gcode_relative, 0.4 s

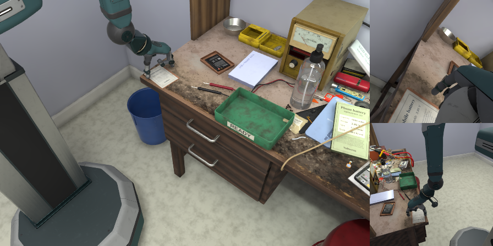R 153 478 23, -3 1 -100, 26 96 0, 56, tips 15 -2 125, 15 95 125, 6 44 74. Camera 768 -56 685, -45 46 -76, 75 66 -5

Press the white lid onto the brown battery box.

G91 G1 X5.0 Y-4.2 Z-1.1 A0.0 B-0.1 C-0.6 S56.6
